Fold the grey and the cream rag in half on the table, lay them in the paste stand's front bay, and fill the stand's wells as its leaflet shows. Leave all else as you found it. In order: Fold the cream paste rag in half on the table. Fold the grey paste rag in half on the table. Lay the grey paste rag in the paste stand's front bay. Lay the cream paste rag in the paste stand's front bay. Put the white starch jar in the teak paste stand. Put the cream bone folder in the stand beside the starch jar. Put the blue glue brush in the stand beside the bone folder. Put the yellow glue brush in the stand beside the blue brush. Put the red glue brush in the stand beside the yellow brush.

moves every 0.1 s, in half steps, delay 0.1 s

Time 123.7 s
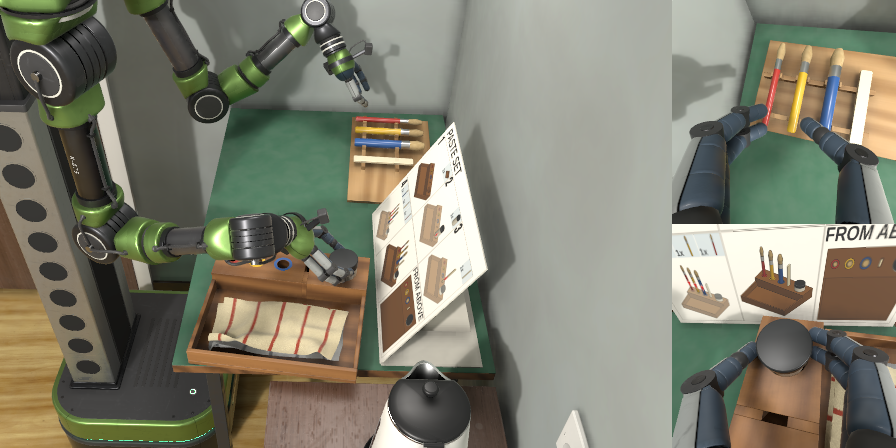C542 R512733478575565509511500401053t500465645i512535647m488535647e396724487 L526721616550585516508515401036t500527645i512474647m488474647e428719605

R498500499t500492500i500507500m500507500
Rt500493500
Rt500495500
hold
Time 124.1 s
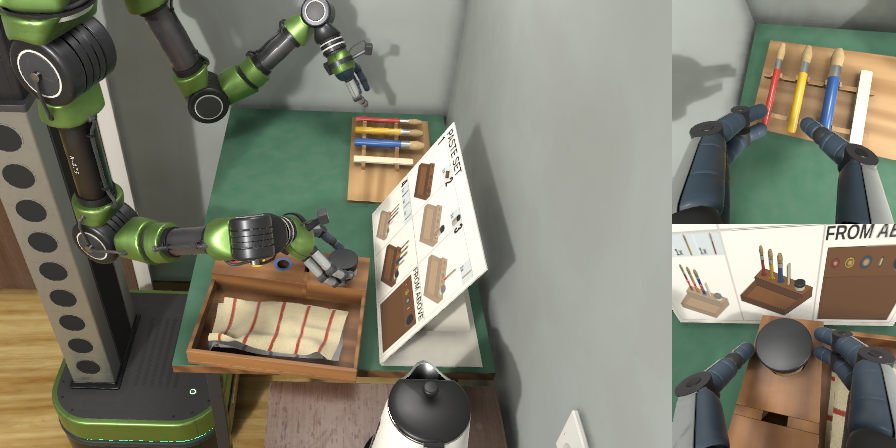C542 R511733478575566509511500401067t500457645i512541647m488542647e396724487 L526721616550585516508515401036t500527645i512474647m488474647e428719605

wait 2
R494474500 L516502482498502506500
R490450497 L534504462497504512500
R486424490500504494500 L558508435493504519500
R482416474500508485500 L575510417491506524500
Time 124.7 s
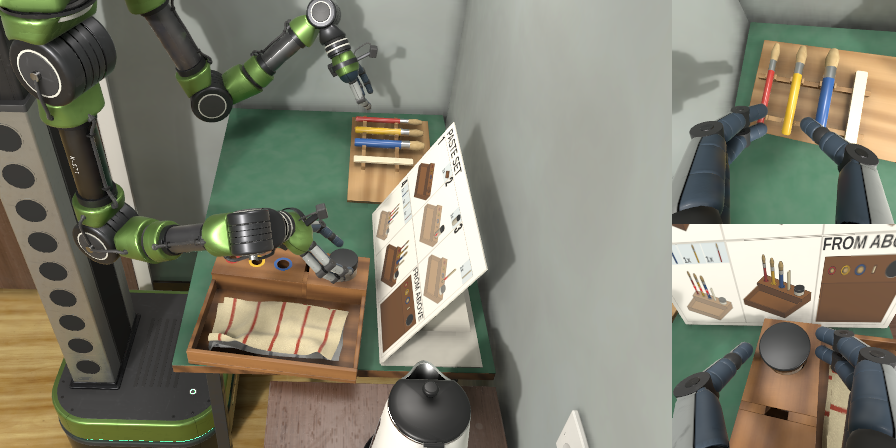C542 R511728478575565509511500401069t500456645i512542647m488543646e396724487 L529721612547587515506514401036t500527645i512474647m488474647e431718605

R477418442499516475500 L585512403490506528500
R472428409498522468500 L587512398489508530500
R468442383500526465500 L585512395489508532500
R468452369500526465500 L582514398488508534500
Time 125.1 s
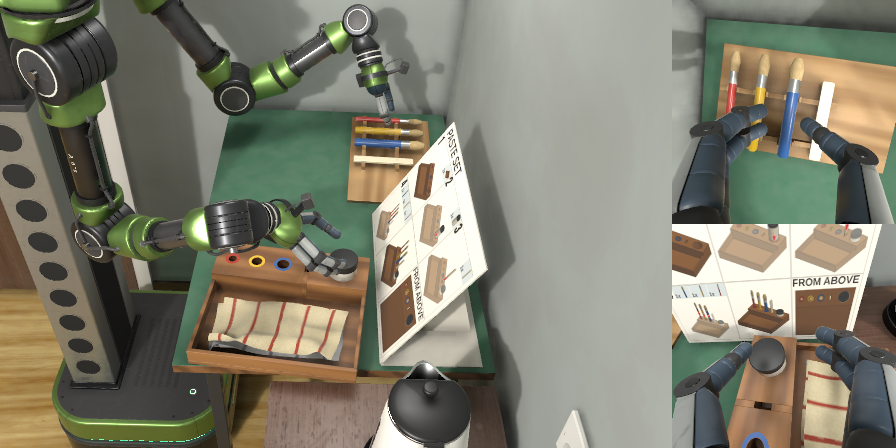C542 R507716468584555501502499400069t500456645i512542647m488543646e395724488 L543724597532594509501509400036t500527645i512474647m488474647e446711603

R469462360499526466500 L572520412487508538500
R470468363498526468500 L556526433487508538500
R473476380497522472500 L532536459490506528500
R478482407498518479500 L514544481
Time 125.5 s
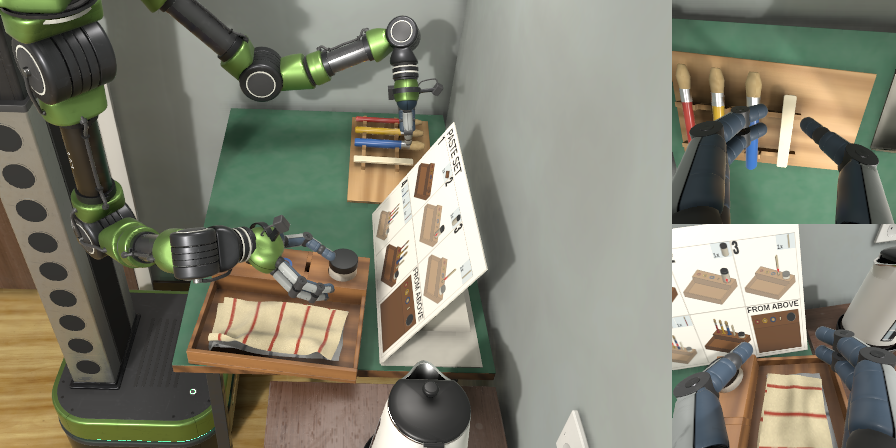C542 R503709446592539489488500401069t500456645i512542647m488543646e394724490 L554728583512599501495502400036t500527645i512474647m488474647e464698599

R485488442497512487500 L502536494
hold
L498506501500500500500
hold
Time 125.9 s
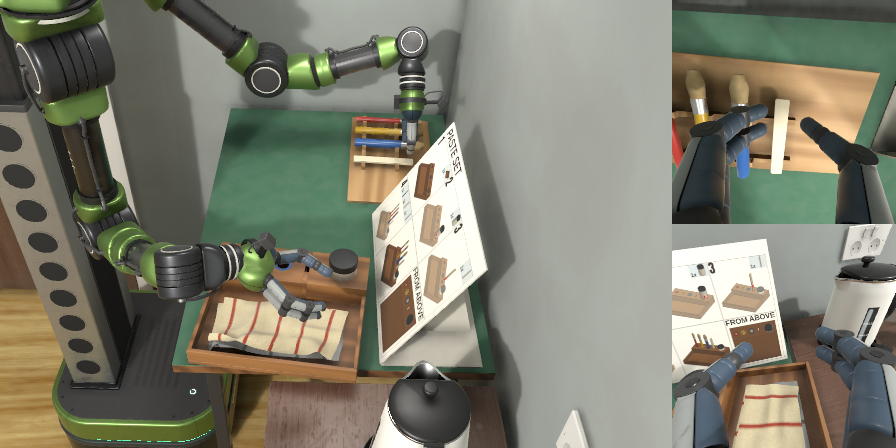C542 R501707436593532483482500402069t500456645i512542647m488543646e395724490 L555733581507600500494500400036t500527645i512474647m488474647e467695598

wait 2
R498498501
hold
L499498504
R498498501
hold
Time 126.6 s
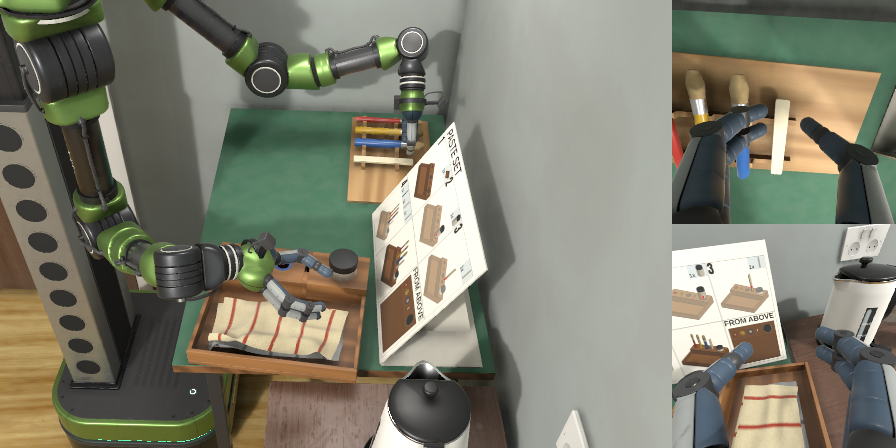C542 R501707436593531483482500402069t500456645i512542647m488543646e395724490 L555734582507600500494500400036t500527645i512474647m488474647e467695598

hold
hold
R498498501 L498516501t500498500i500503499m500501500
L495534503t500493498i500506498m500505499
L495550503t500498499i500503499m500502499
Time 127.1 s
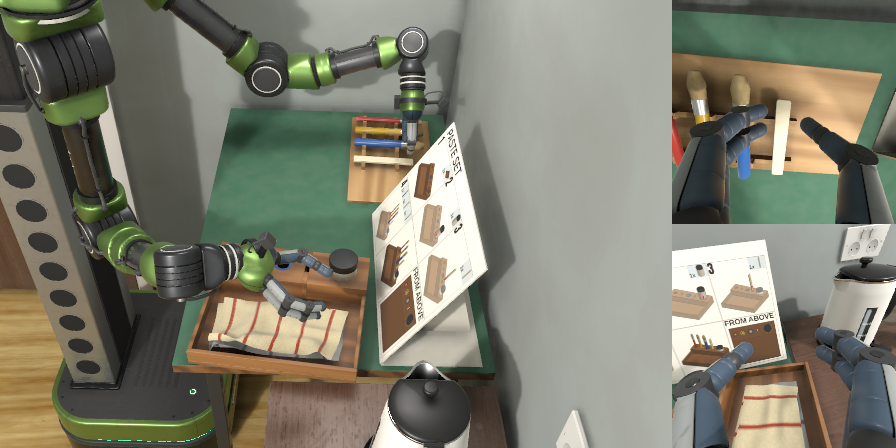C542 R501707436593531483482500402069t500456645i512542647m488543646e395724490 L555734582507600500494500400035t500527645i512474647m488474647e467695598

L497552503t500492498i500507499m500507499
L498548501t500502501i500498501m500499501
L498540501
L496528501500502500500
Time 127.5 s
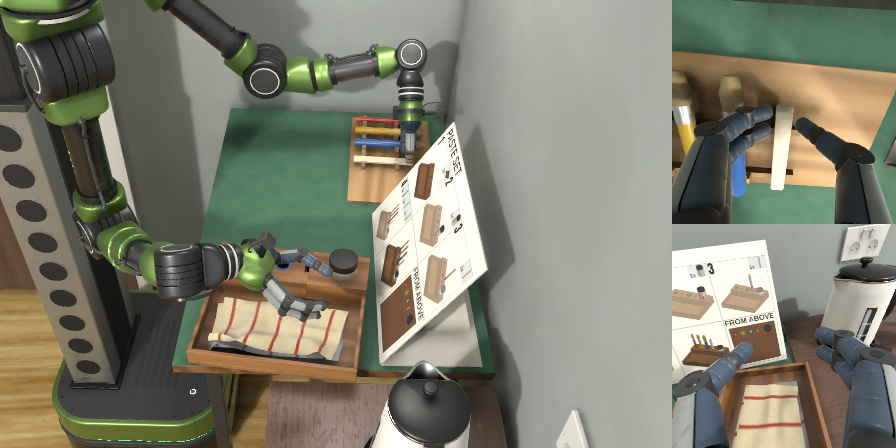C542 R501707436593531483482500402069t500456645i512542647m488543646e395724490 L555741582507600500494500400025t500521644i512479646m488478646e466696598

hold
hold
Lt500497500i500504500m500505500
Lt500496500i500505500
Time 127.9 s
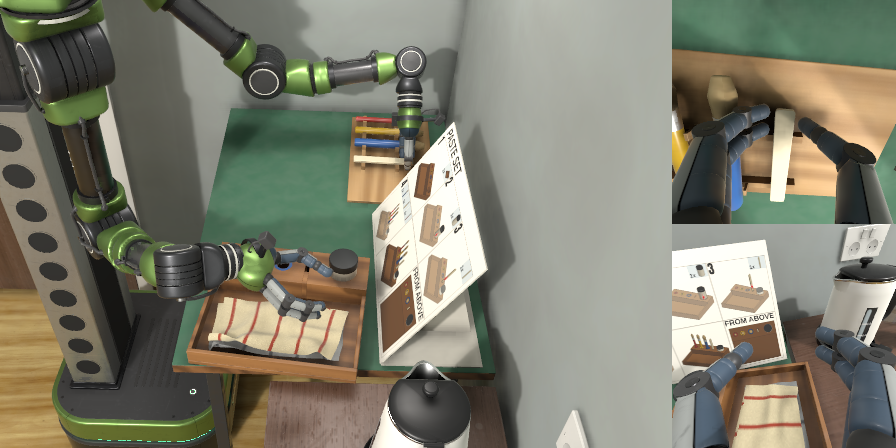C542 R501707436593531483482500402069t500456645i512542647m488543646e395724490 L555746582507600500493500400031t500524645i512476646m488476647e466696598

Lm500506500
Lt500496501i500505500m500506500
Lt500496500i500505500m500506500
Lt500496500i500505500m500506500
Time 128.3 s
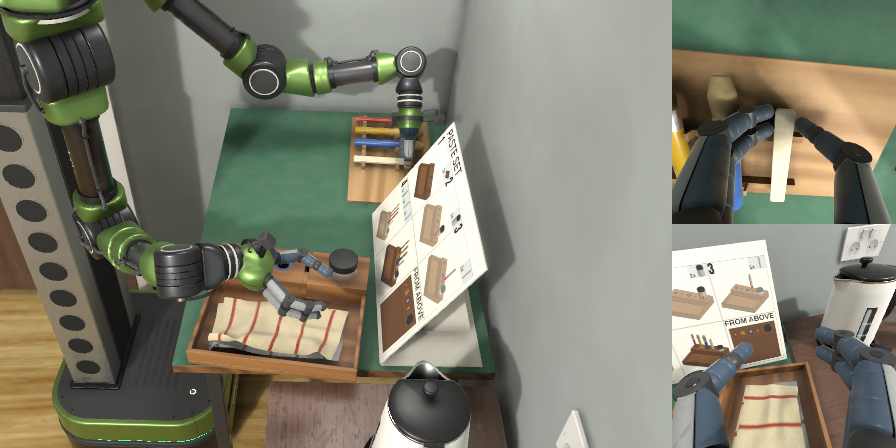C542 R501707436593531483482500402069t500456645i512542647m488543646e395724490 L555746582507600500493500400022t500520645i512481646m488482647e466696598

Lt500500499i500502500m500501500
Lt500493498i500504499m500505498
Lt500487495i500508497m500510496
Lt500482493i500512495m500514494
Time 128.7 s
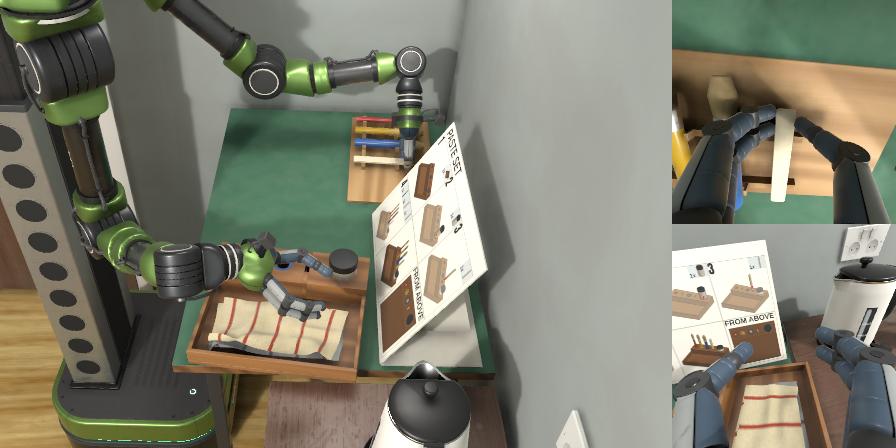C542 R501707436593531483482500402069t500456645i512542647m488543646e395724490 L555746582507600500493500400019t500520645i512483647m488484647e466696598

hold
Li500513495
Li500512495
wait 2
L498476499
L497452497499500498500
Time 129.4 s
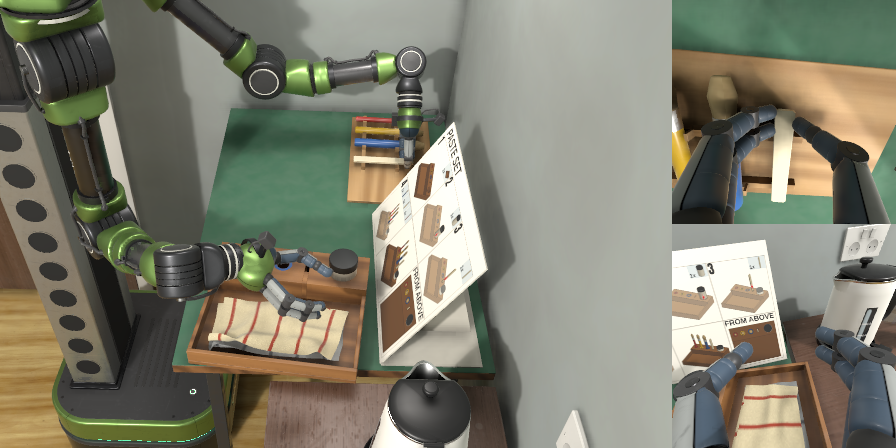C542 R501707436593531483482500402069t500456645i512542647m488543646e395724490 L555746582507600500493500400016t500518645i512484646m488484647e466696598

L490430483499498487500
L477422464498498477500
L464420444499498466500
L453422429499498460500
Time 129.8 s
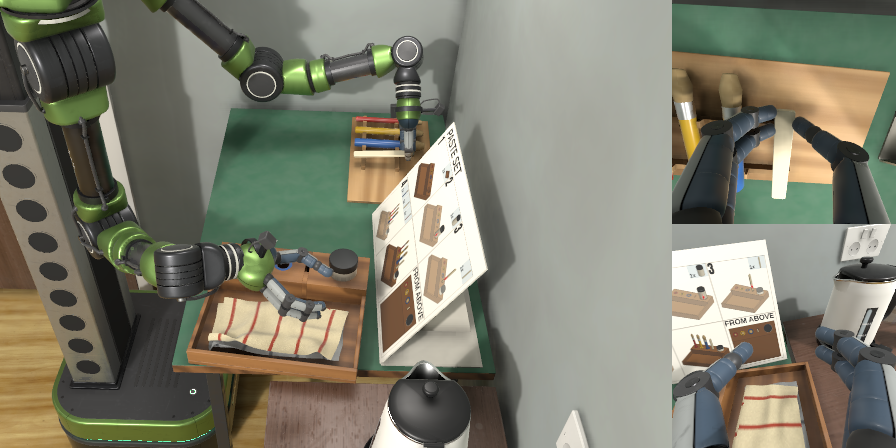C542 R501707436593532483482500402069t500456645i512542647m488543646e395724490 L554737580512599499494500400016t500518645i512484646m488484647e463699597

L447426416498498456500
L440430409496498453500
L438434404496498453500
L434438403497498451500
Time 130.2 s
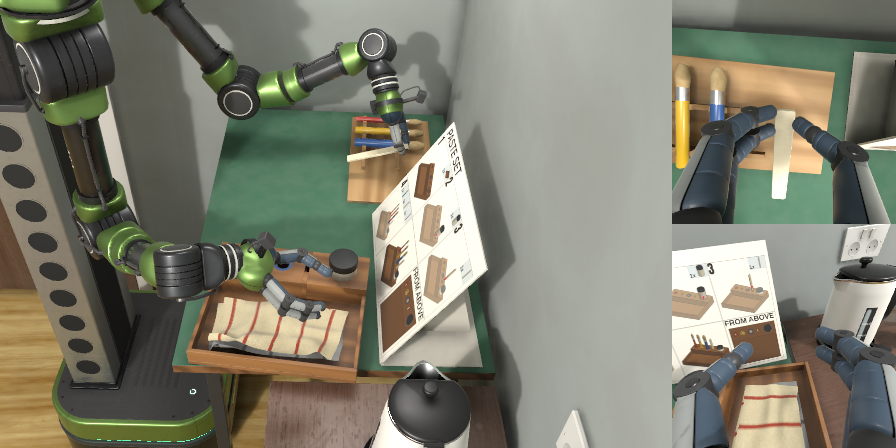C542 R501707436593531483482500402069t500456645i512542647m488543646e395724490 L548726569532595499495501400016t500518645i512484646m488484647e450709593

L431442400497498451500
L429446397497498451500
L426448394495498453500
L426450394495498453500
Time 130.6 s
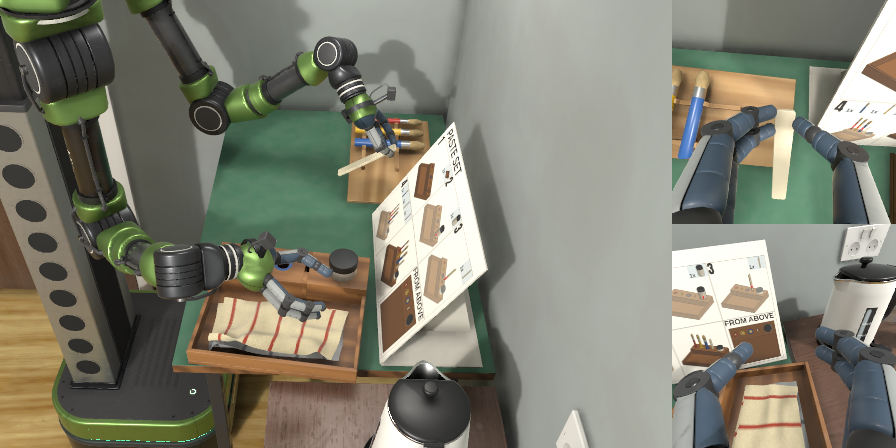C542 R501707436593531483482500402069t500456645i512542647m488543646e395724490 L537715551559581498497501400016t500518645i512484646m488484647e434717588

L424454394495500453500
L422456393495500451500
L422458393495502451500
L421460391495502451500
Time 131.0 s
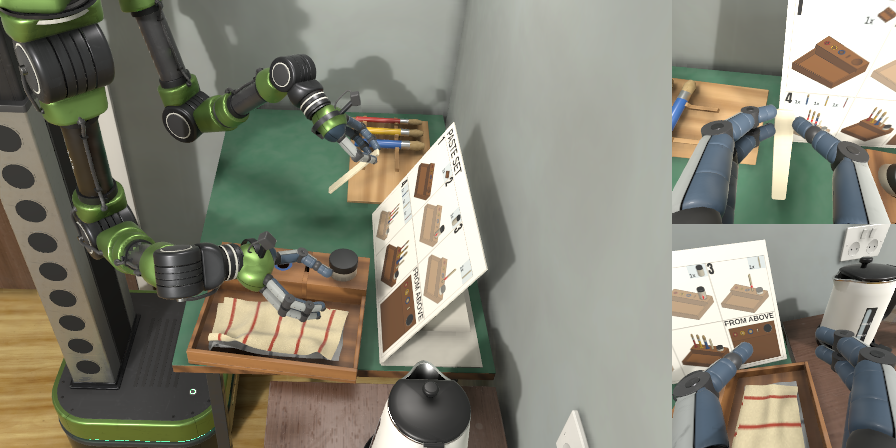C542 R501707436593531483482500402069t500456645i512542647m488543646e395724490 L526707533578562497498499400016t500518645i512484646m488484647e419721586

L421464391495504451500
L421468389495504451500
L423474389495504451500
L424478387497506451500t500485494m500514494
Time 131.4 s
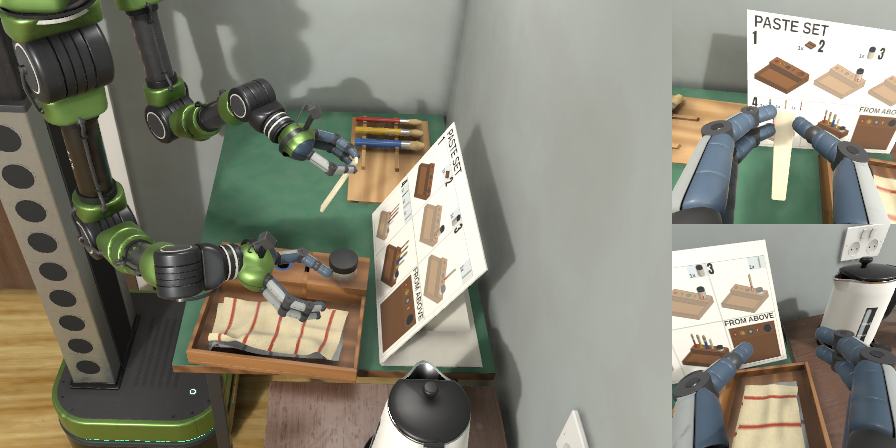C542 R501707436593531483482500402069t500456645i512542647m488543646e395724490 L514701515592539496496497400016t500518645i512484646m488484647e409723587

L424486385497508451500
L425492383499508452500
L429500384500510454500
L437508393501510459500
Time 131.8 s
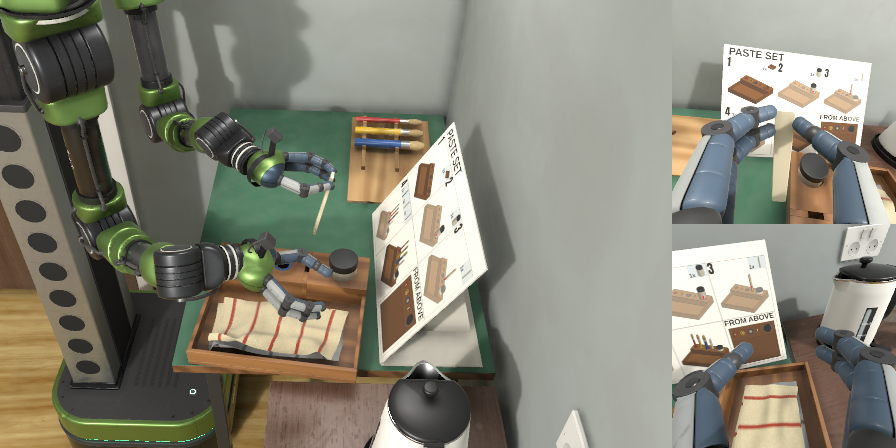C542 R501707436593532483482500402069t500456645i512542647m488543646e395724490 L502698497599513493493497400016t500518645i512484646m488485647e406723586

L454522419502510471500
L470532450501506482500
L484528477
hold
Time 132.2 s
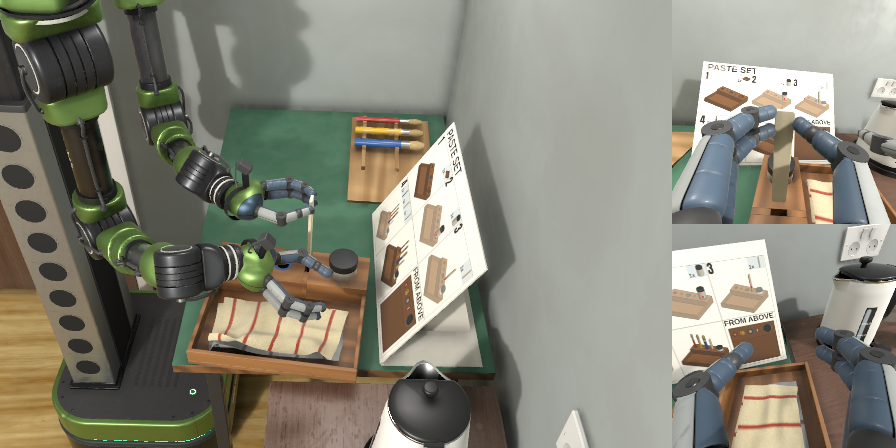C542 R501707436593532483482500402069t500456645i512542647m488543646e395724490 L494700482599495489488500401016t500518645i512484646m488485647e406722582

hold
L498502501500502500500
hold
hold
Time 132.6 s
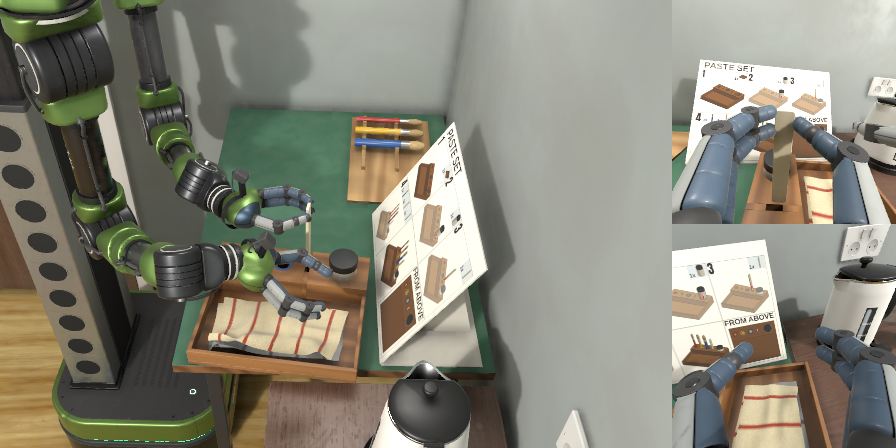C542 R501707436593532483482500402069t500456645i512542647m488543646e395724490 L493702480599493488488500401016t500518645i512484646m488485647e406722582

hold
L496500505
L496504507501500498500
L495506509503500497500
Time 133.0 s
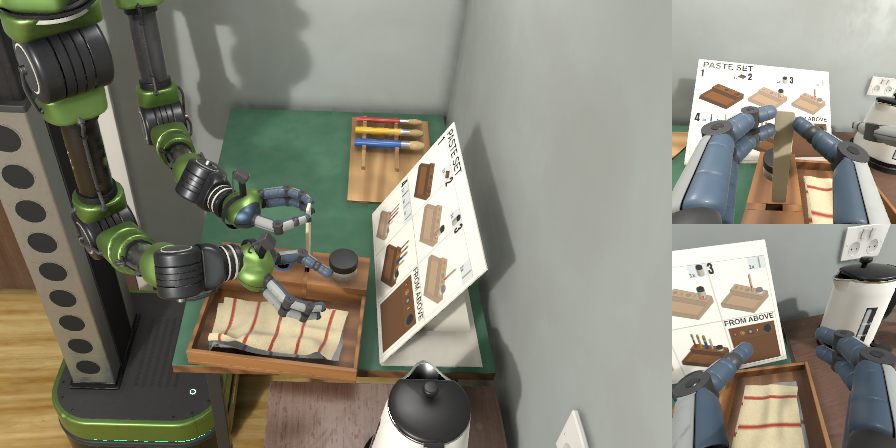C542 R501707436593532483482500402069t500456645i512542647m488543646e395724490 L493702480599493487487500401016t500518645i512484646m488485647e406723582

L496510507
L496512505
L497514503
L497514503
